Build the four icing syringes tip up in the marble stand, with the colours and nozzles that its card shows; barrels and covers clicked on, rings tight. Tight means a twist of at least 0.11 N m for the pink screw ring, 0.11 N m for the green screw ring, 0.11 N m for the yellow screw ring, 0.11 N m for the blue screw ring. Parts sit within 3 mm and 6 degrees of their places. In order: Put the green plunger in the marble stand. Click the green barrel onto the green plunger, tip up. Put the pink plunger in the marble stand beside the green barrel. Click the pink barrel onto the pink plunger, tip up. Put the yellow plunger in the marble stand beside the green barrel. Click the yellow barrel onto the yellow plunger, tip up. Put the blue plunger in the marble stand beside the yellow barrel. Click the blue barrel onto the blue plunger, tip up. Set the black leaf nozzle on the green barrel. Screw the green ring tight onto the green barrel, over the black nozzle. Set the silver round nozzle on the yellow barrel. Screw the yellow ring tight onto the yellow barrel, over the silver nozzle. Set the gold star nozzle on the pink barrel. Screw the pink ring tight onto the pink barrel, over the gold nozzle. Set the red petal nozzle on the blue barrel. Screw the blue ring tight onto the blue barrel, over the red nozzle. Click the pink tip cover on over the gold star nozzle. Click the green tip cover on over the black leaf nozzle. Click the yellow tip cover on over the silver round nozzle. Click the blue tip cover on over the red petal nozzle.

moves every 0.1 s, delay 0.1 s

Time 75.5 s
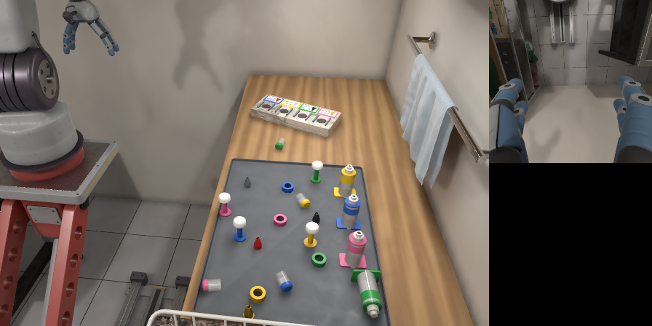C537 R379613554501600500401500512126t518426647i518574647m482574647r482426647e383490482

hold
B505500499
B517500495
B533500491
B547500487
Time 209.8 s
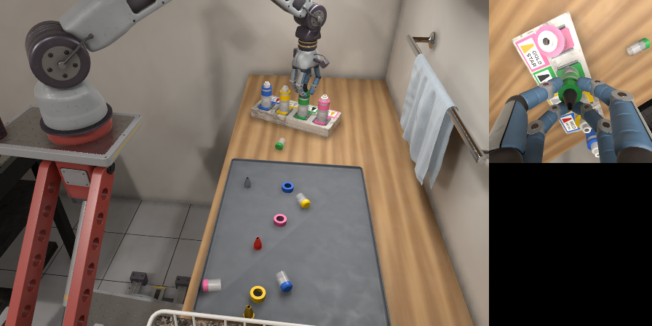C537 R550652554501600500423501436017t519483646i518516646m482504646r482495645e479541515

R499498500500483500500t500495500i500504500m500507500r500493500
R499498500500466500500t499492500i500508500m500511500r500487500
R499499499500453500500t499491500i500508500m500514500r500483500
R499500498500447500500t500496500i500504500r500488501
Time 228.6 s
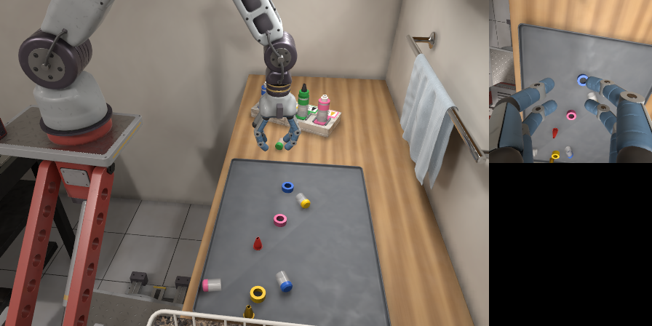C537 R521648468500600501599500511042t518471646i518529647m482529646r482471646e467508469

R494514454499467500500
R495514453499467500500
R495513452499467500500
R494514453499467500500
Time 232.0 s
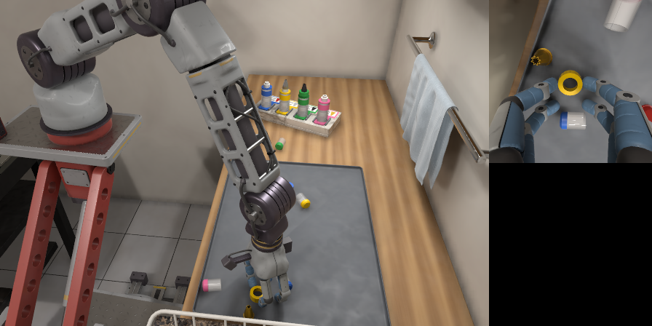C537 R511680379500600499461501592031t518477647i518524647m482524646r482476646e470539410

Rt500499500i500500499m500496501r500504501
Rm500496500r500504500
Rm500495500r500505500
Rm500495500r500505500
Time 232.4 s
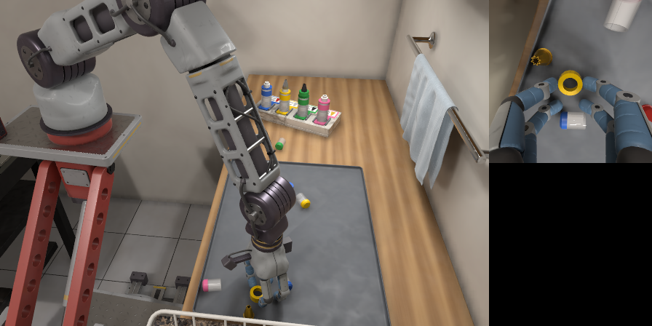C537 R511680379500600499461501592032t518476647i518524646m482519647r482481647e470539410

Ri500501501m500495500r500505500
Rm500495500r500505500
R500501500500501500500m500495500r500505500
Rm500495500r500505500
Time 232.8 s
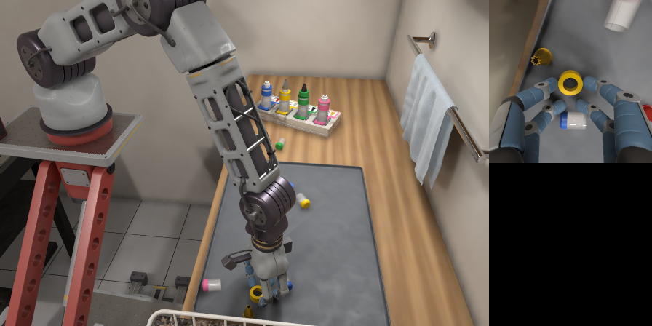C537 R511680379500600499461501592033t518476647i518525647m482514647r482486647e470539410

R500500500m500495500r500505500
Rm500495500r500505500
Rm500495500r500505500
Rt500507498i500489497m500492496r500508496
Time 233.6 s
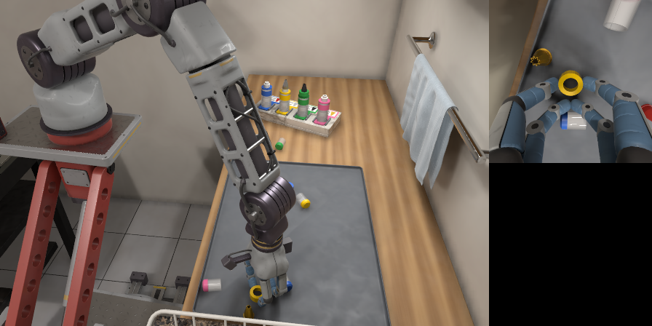C537 R511680379500600499462501592030t518478647i518523647m482507647r482493647e470539410

R500494501t500516493i500476490m500476486r500524486
R500486504500499500500m500477487r500523487
R502475516500498500500t500516494m500477487r500523487
R505468529500496500500
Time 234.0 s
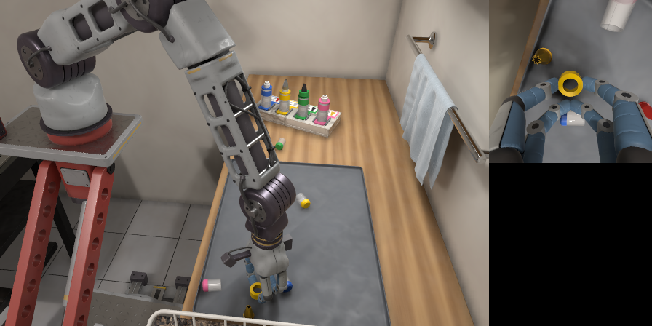C537 R511677379500600499461501592026t518479646i518522646m482505646r482495646e469537411

R507470545500493500500
R507477554500490500500
R507484560501488500500
R508487561501487500500
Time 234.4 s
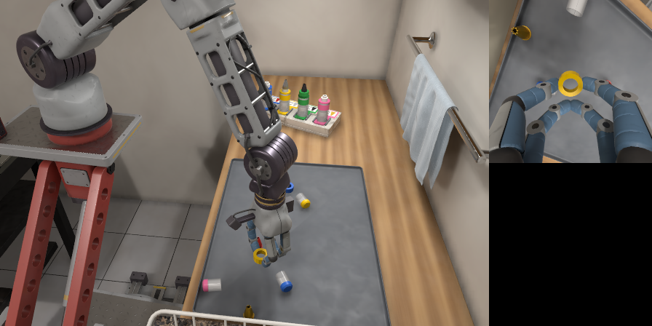C537 R513666396500600499453501588026t518479646i518521646m482505646r482495646e468525423

R508489562500486500500
R508489562500485500500
R508489562501484500500
R508490562501484500500
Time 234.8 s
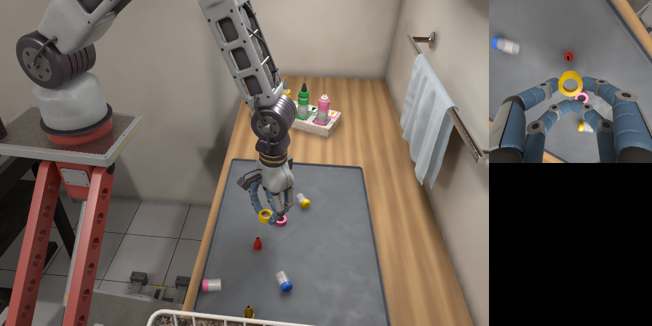C537 R516661422501600499436501577026t518479646i518521646m482505646r482495646e470517439

R508489562500483500500
R508489562500483501500
R508489562501483501500
R508490562501482500500
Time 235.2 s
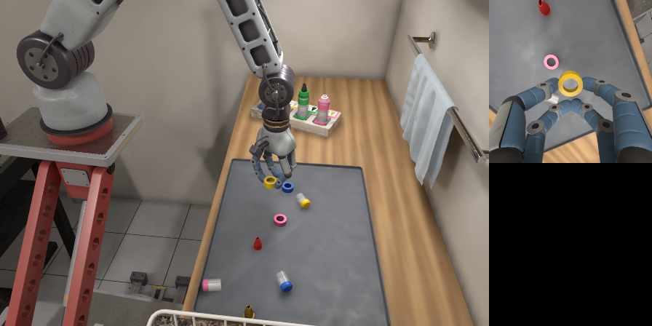C537 R519656448501600499420501559026t518479646i518521646m482505646r482495646e471513456

R508489562501482500500
R508489562500482500500
R508489561500482500500
R507489562501482500500
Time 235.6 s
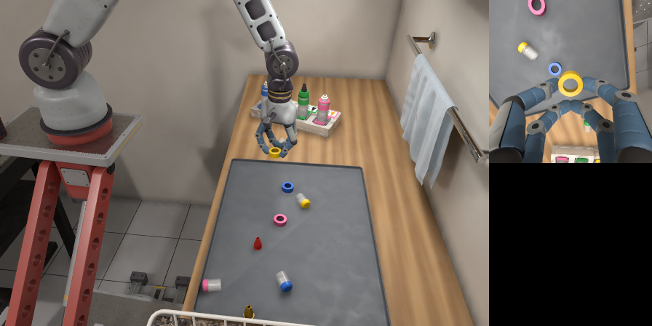C537 R522652474500600499407501537026t518479646i518521646m482505646r482495646e470511472

R508490562501482500500
R508490562501483500500
R508490562501483500500
R508489561501483500500
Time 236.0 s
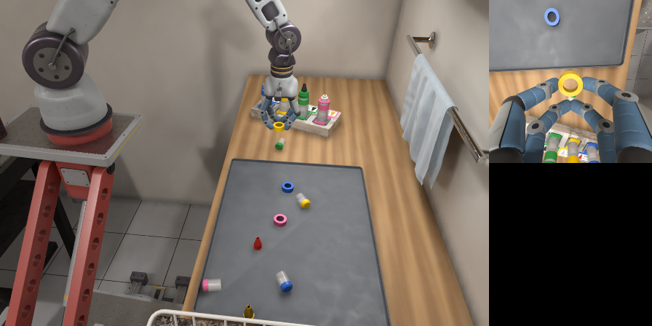C537 R525647500501600499401501512026t518479646i518521646m482505646r482495646e468511486

R508489562500484500500
R508489562500485500500
R507490562501485500500
R507490561501485500500
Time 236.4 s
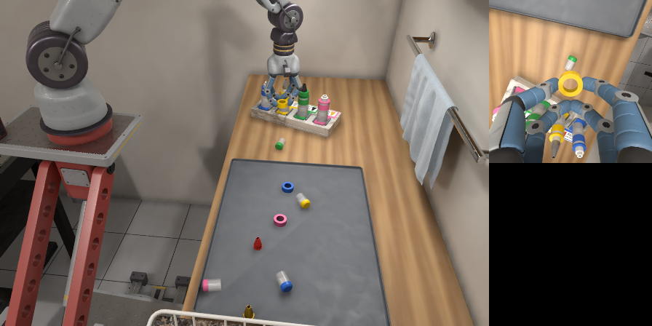C537 R529643526501600499401500488026t518479646i518521646m482505646r482495646e467514499

R508489562501487500500
R508491561500488500500
R507494556500490500500
R506498549501492500500
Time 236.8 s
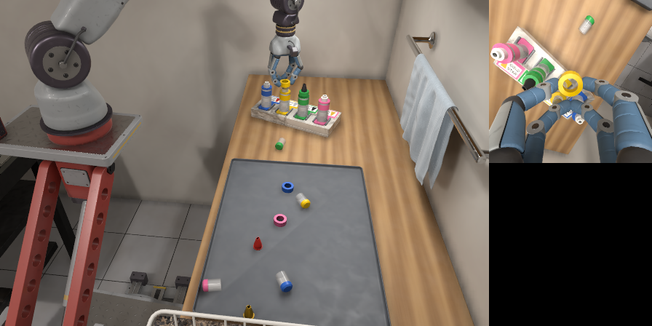C537 R532638551500600499405500469026t518479646i518521646m482505646r482495646e467521512

R504502533501495500500
R502506518
hold
hold
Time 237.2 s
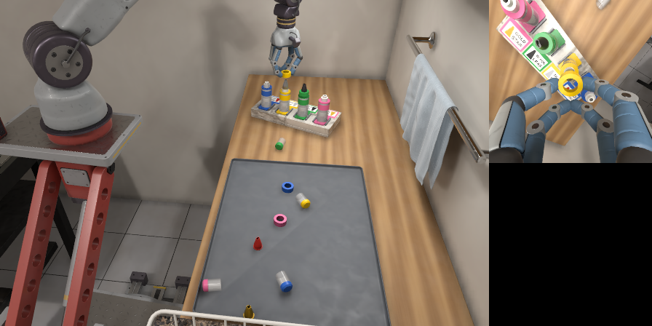C537 R533639566500600499408500461026t518479646i518521646m482505646r482495646e467528520

hold
R500500500
R500501500
R500505500
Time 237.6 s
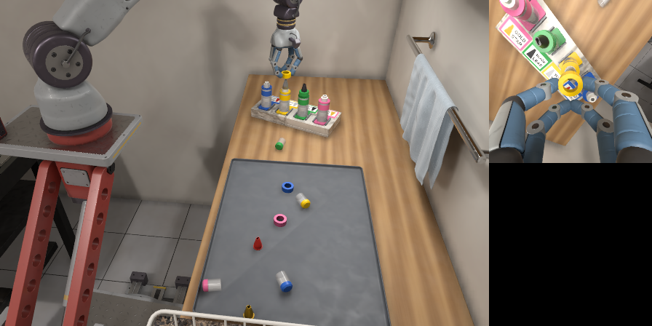C537 R533639566500600500408500462026t518479646i518521646m482505646r482495646e468528520

R500511500499500500500
R500515500
R500517500
R500517500
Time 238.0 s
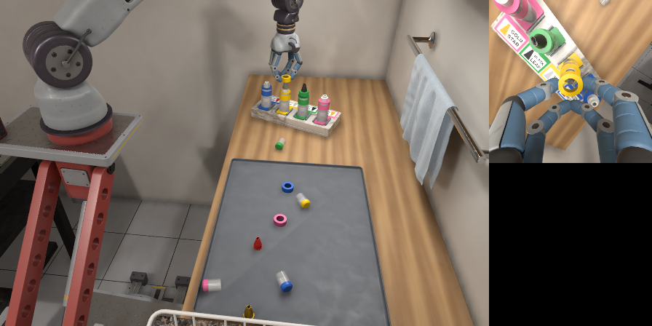C537 R533644566500600499408500462026t518479646i518521646m482505646r482495646e469530521

R500517500
R500515500
R501512500500503500500
R504506501500519500500
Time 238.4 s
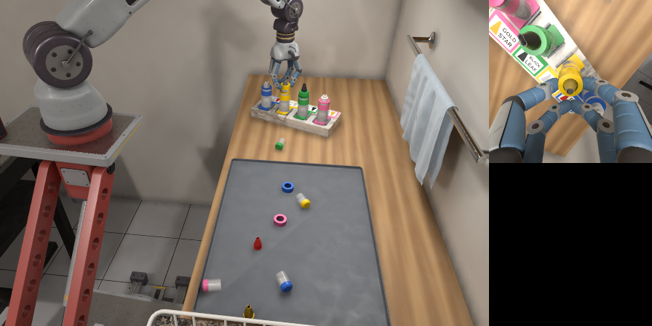C537 R533651566500600499408500462026t518479646i518521646m482505646r482495646e470534522

R506503502500538500500
R508501500500551500500
R509500499500557500500
R509500497500560500500
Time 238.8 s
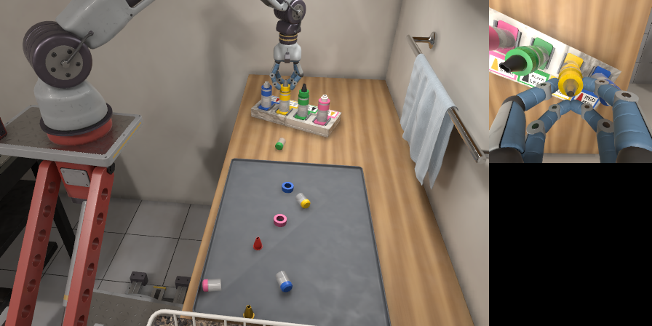C537 R536652567500600499401500517026t518480646i518522646m482505646r482495646e472537522

R508501495500560500500
R507501493500560501500
R505500492500560501500
R503500491500560500500
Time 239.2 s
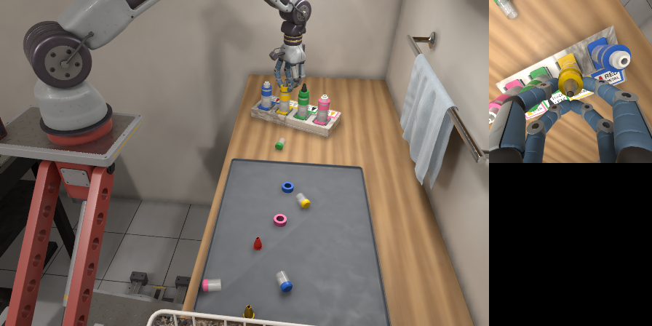C537 R539652565499600500449500586026t518480646i518522646m482505646r482495646e474538521

R502500490500560500500
R500500490500560500500
R498500491500560501500
R495500492500560501500
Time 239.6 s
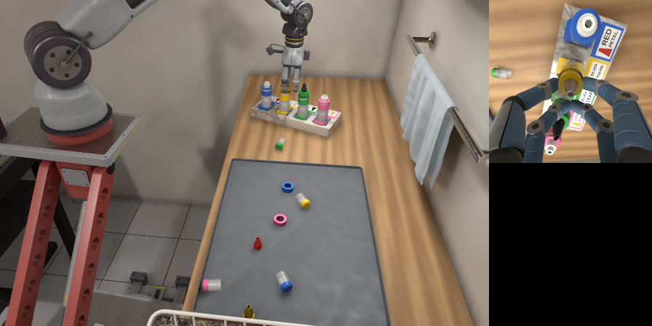C537 R539652561499600501532500595026t518479646i518521646m482505646r482495646e474537519

R494500493500561500500
R492500494499561500500
R491500496500560501500
R491500498500560500500
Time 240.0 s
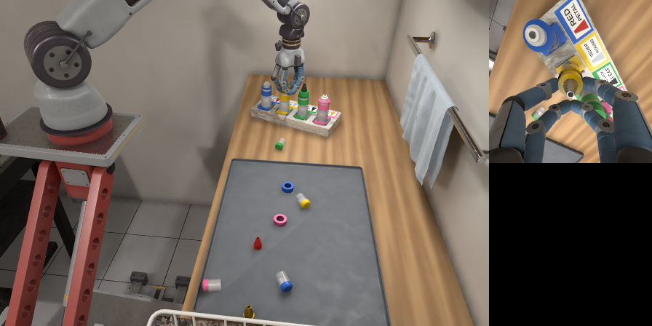C537 R537652558500600501593500537026t518479646i518521646m482505646r482495646e473533517

R490500500500560500500
R491500503500560501500
R491500504500560501500
R493500506499561500500
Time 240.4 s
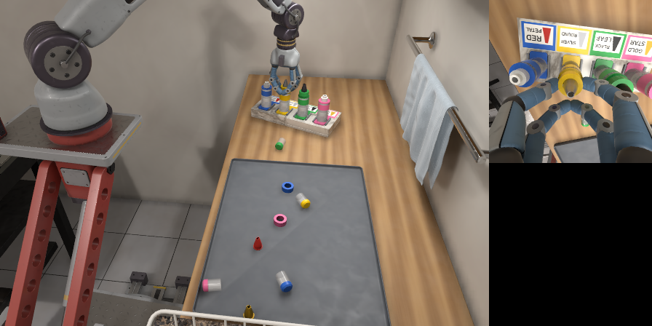C537 R533652558500600502588500453026t518479646i518521646m482505646r482495646e471531517

R494500507499561500500
R496500509500560500500
R497500509500560500500
R500500510500560500500
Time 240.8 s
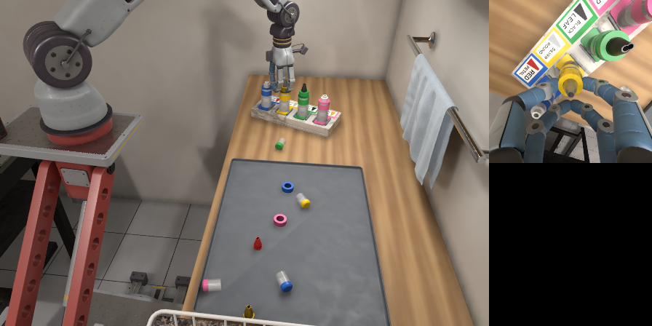C537 R531652561502600500522500402026t518479646i518521646m482505646r482495646e470530519

R502500509500559500500
R503500508500554500500
R504500506500546500500
R503500503500528500500
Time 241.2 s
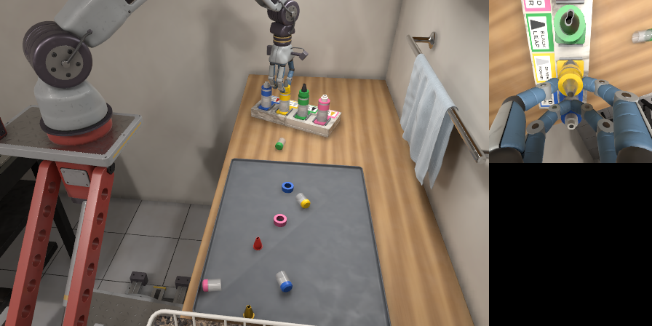C537 R531652565501600499445500417026t518479646i518521646m482505646r482495646e470532522

R501500501
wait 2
Rt500508498i500489497m500488495r500512495
R500499500t500499500i500499500m500499500r500501500
Ri500501500m500501500r500499500
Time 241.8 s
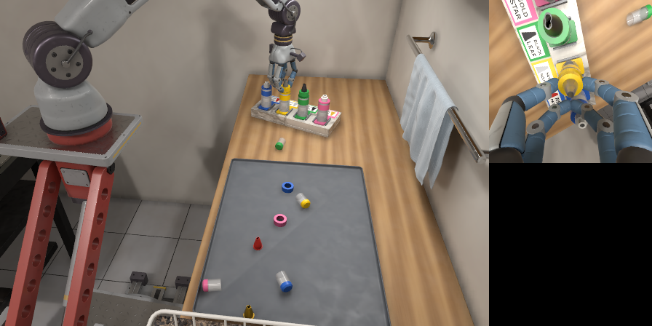C537 R532652565501600499432500427026t518479646i518521646m482505646r482495646e470533522

R500498500
Rt500500499i500500499m500500499r500500499
R500498500500497500500t500499499i500501499m500501499r500499499
R500499497500481500500t500496500i500504500m500504500r500496500
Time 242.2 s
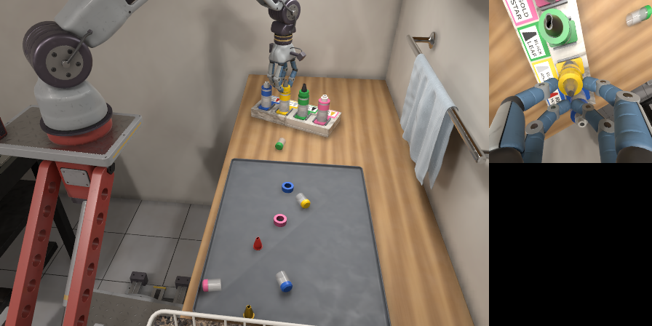C537 R532651565501600499432500427031t518477646i518524646m482507647r482493647e470533522

R500499494501462500500t500492500i500508500m500511500r500490500
R501500492501448500500t500494500m500513500r500487500
R503500492500442500500t500498500i500503500m500514500r500486500
R505500494500440500500
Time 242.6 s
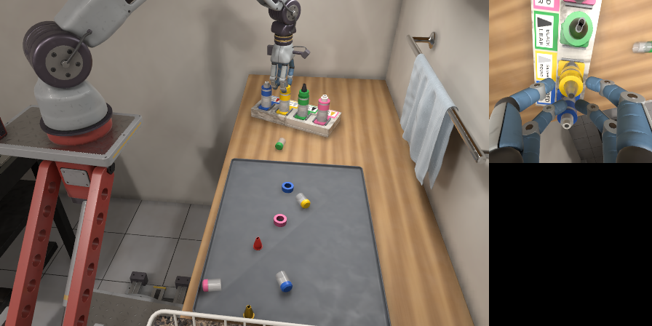C537 R532651563501600500472500404044t518470646i518530646m482516646r482485646e470532521

R505500496500440500500t500502500i500498500
R504500497500440499500t500503500i500497500
R503500498500439499500i500497500m500501500r500499500
R502500498500439500500t500503500i500497500
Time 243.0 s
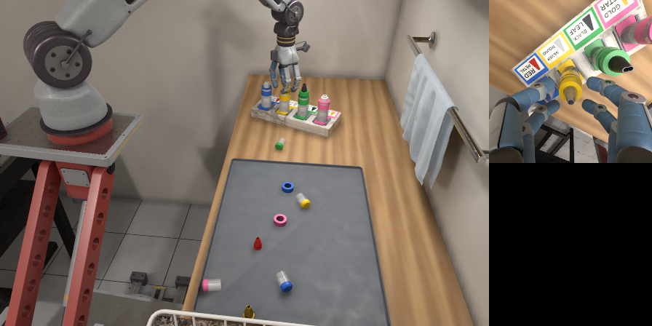C537 R534651562501600501555500416042t518472646i518529646m482525646r482475646e471532519

R502501499500439500500i500497500
R503500499500440500500t500501501
R503500499500440500500
R503500500500439500500
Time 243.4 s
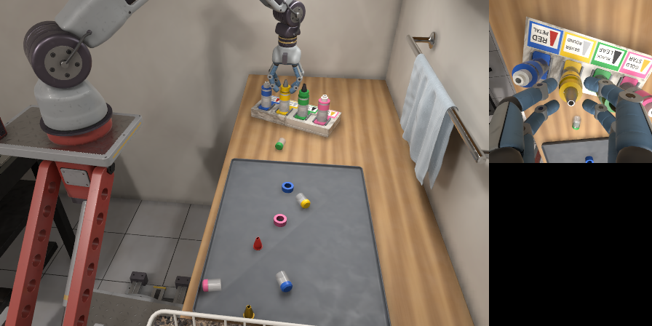C537 R535651561500600501599500488035t518475646i518526646m482525646r482475646e472533519

R503500501500439500500i500500501
R503500502500439500500
R502500502500439500500
R501500502501439500500
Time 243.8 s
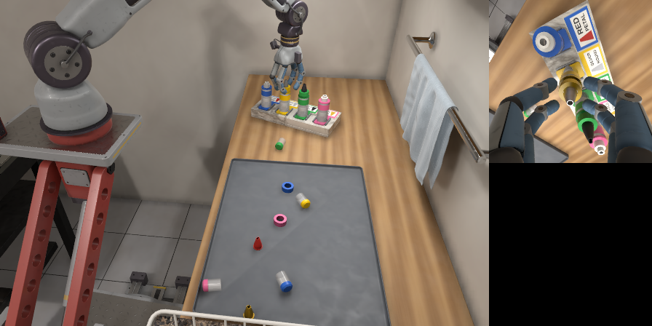C537 R536651561499600501573500569035t518475647i518526647m482525646r482475646e472534519

R501500502501440500500
R501500503500440500500
R500500504500439499500
R499500503500439500500
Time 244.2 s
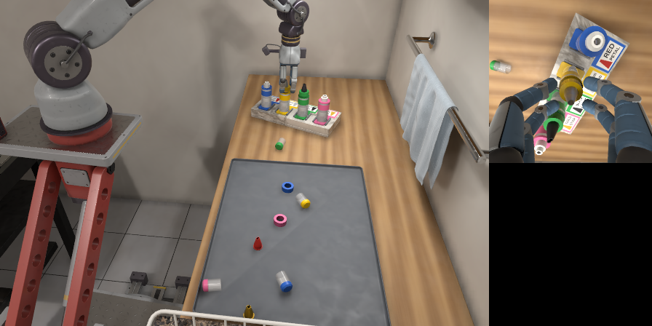C537 R537651562499600500494500600035t518475647i518526647m482525646r482475646e473535520

R498500502500439500500
R498501502500440500500
R497500502500440499500
R497500502500439499500
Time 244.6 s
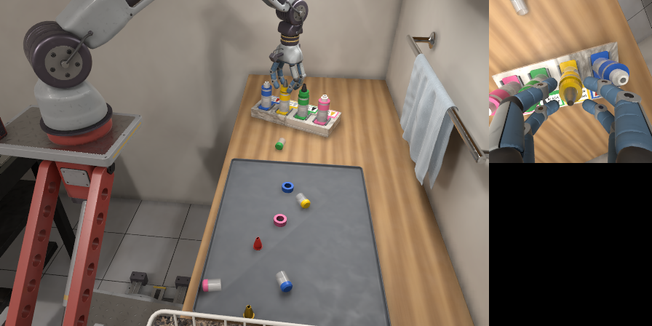C537 R536651563499600499420500560035t518475647i518526647m482525646r482475646e472536520

R497500501500440500500
R498500500500446500500
R498500499500455500500
R499500500500473500500
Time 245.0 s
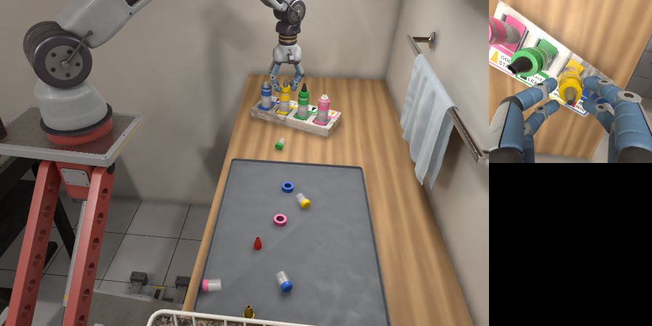C537 R535651564500600499402500480035t518475647i518526647m482525646r482475646e471535521

R500500500500489500500
hold
hold
R500500499501501500500t500502500i500497500m500499500r500501500
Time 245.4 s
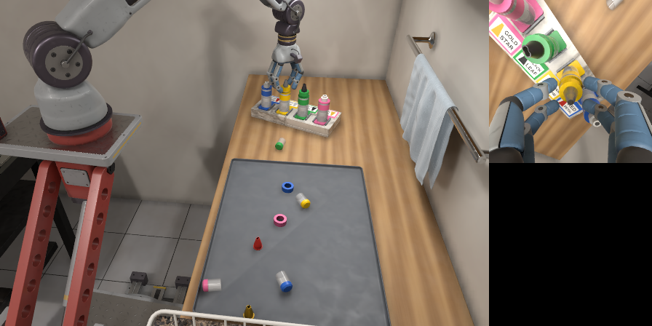C537 R535651564501600499410500457035t518475647i518526647m482525646r482475646e471534521

R500500498t500506500i500494500m500495500r500505500
R500500498501500500500
R500500500t500506500i500494500m500495500r500505500
Rt500506500i500494500m500495500r500505500
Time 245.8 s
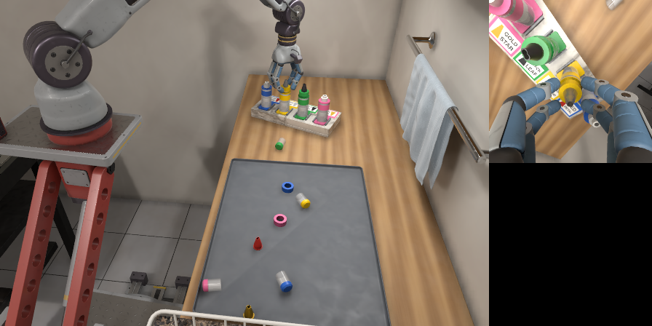C537 R535651563501600500410500457026t518480647i518521647m482522646r482478646e471534520

Rt500506500i500494500m500495500r500505500
Rt500500499i500499499m500495500r500505500
Rm500495500r500505500
R500501500m500495500r500505500
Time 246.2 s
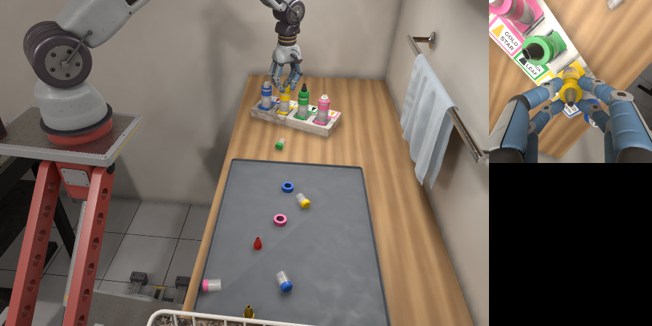C537 R535651563501600500410501457019t518483647i518518647m482516646r482484647e471534520

Rt500501500m500495500r500505500
Rt501500500m500495500r500505500
Rm500495500r500505500
Rm500495500r500505500
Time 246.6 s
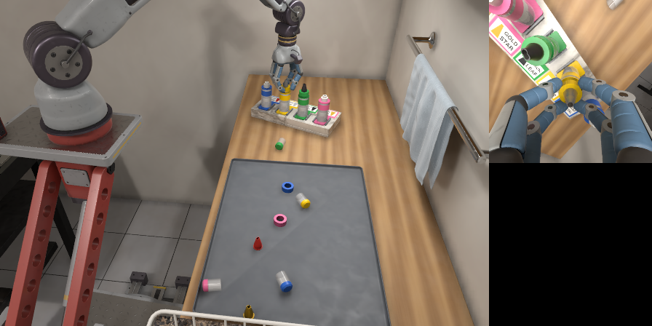C537 R535651563501600500410501457021t518482647i518518646m482511647r482489647e471534520

Rm500495500r500505500
Rt499505499i500493498m500493497r500507497
R500501500t499511497i500485495m500487493r500513493
Rt499508497i500488496m500490494r500510494
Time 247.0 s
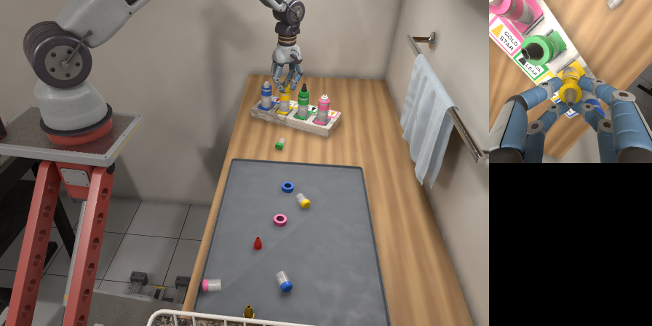C537 R535651563501600500410501457020t519482646i518518646m482507647r482493647e471534520

R500500500t500508497i500488496m500488494r500511494
R500500500500510500500t500508496i500487495m500487493r500512493
R501500501500529500500t500510497i500486495m500486494r500513494
R502501501500546501500
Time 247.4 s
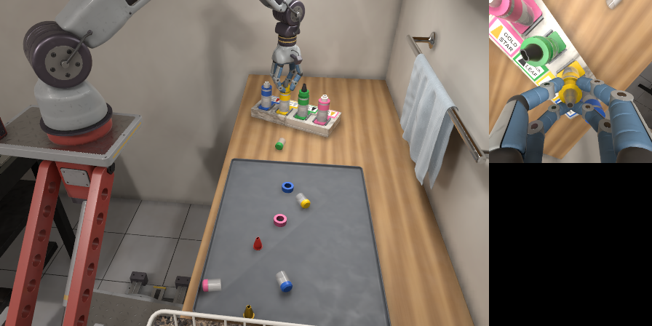C537 R535652563501600500408501462015t519484646i518516646m482506646r482495645e471534520

R502501500500556501500
R502501500500560500500t500511496i500484494m500484492r500515493
R502501499500561500500t500512495i500482493m500482491r500517491
R502501499500561500500t500513494i500480491m500480489r500519489
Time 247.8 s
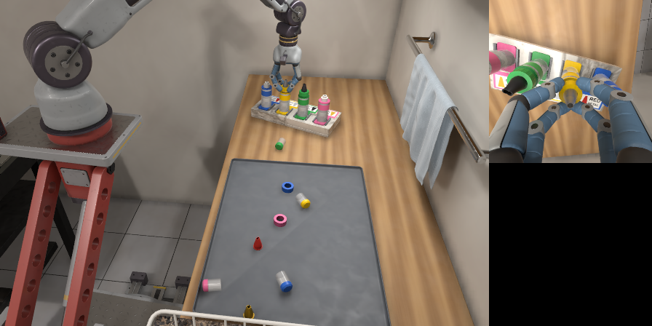C537 R535652563500600500406500534014t519485646i518516646m482506646r482495646e472535520

R502501498500561500500
R501501498500561500500t499513494i500479491r500520489
R501501498500561501500
R501501498500561501500
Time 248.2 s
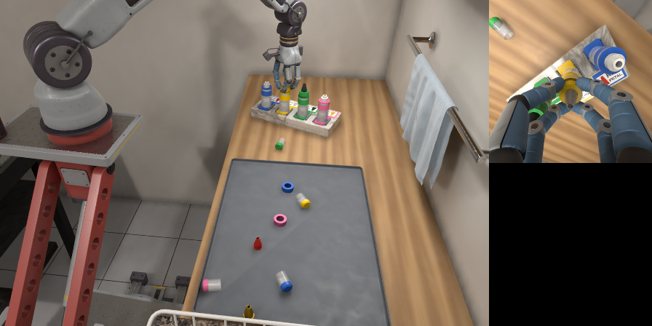C537 R536652563500600499466501594013t519486646i518515646m482505646r482495645e472535520

R500501497500561500500
R500501497500561500500
R499501498500561500500
R499501498500561500500
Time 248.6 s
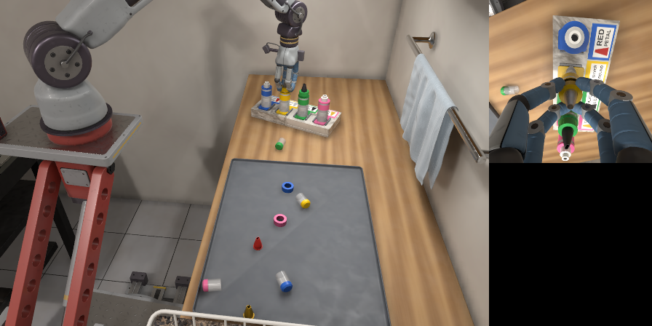C537 R536652562500600500550500586013t519486646i518515646m482505646r482495645e472535520

R498501498500560500500
R498501498500561500500
R498501499499561501500
R498501500499561501500
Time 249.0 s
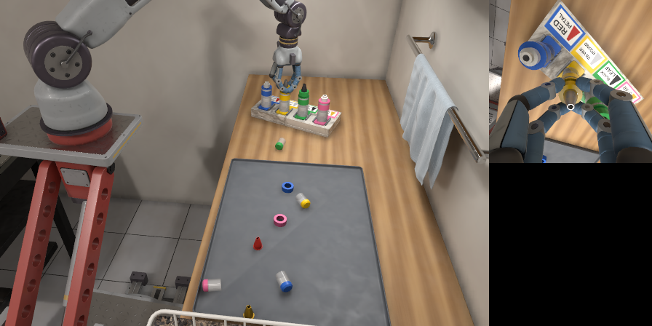C537 R535652561500600501599500517013t519486646i518515646m482505646r482495645e472534519

R498501500500561500500
R498501500500561500500
R498501501500561500500
R498501502499561501500
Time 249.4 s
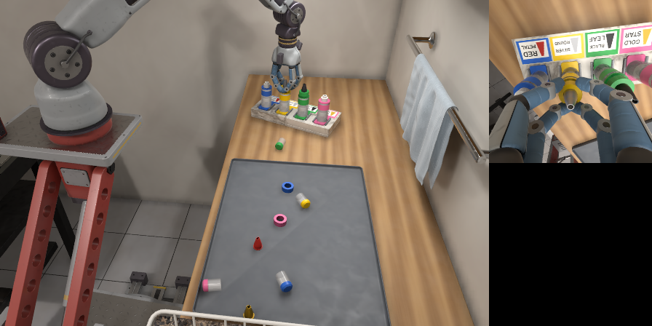C537 R534652562500600501576500435013t519485646i518515646m482504645r482496645e472533519

R498501502499561501500
R499501502500561501500
R499501502500561500500
R500501502500557500500
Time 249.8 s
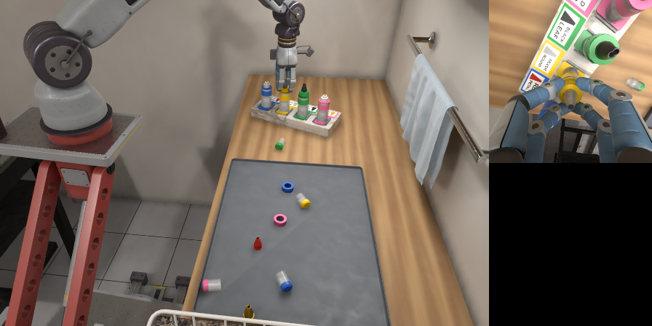C537 R534652562500600501499501400013t519485646i518515646m482504645r482496645e472534520

R500501502499551500500
R500501502500537501500
R500501501500518501500i499480492r500518491
hold
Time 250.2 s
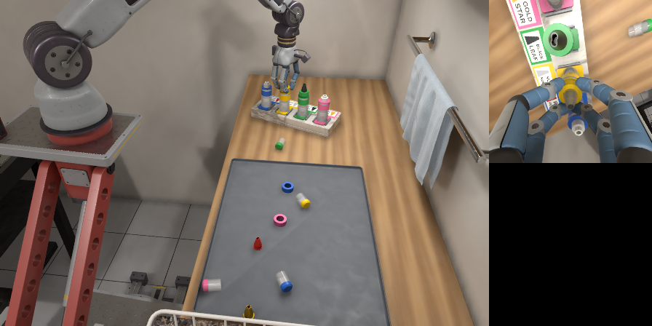C537 R534652563501600500434500425013t519485646i518515646m482504645r482497645e471534520

hold
R500500501500500500500t500511496i499485494m500486493r500514493
Rt500504499i500495498m500495498r500505498
R500499500t500499500i500500499m500501500r500500499
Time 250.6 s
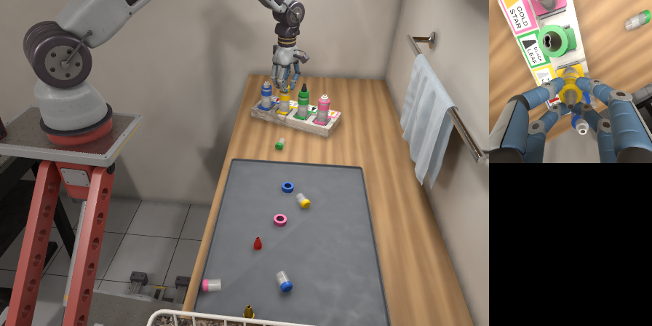C537 R534652563500600500430500428014t519485646i518515646m482504645r482496645e472534520

R500499500i500500499r500499500
R500499500t500499500i500499500m500501500
R500498500500497500500i500500501m500501500r500499500
R500498500500483500500t500498500i500502500m500504500r500496500
R499499500501466500500t500493500i500507500m500512500r500488500
R499499499501453500500t499491499i500508499m500518500r500482500
